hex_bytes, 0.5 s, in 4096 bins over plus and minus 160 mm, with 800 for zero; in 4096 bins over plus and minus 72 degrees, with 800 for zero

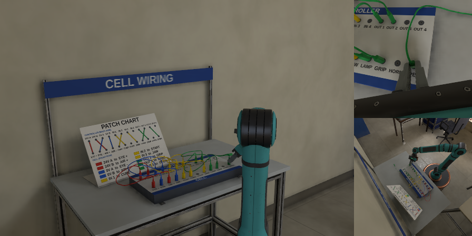R 265 623 1613, -52 77 37, 58 0 81, 11. Camera 694, 0 24 97, 100 2 0

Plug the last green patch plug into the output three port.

7F67FE807800800800CAF
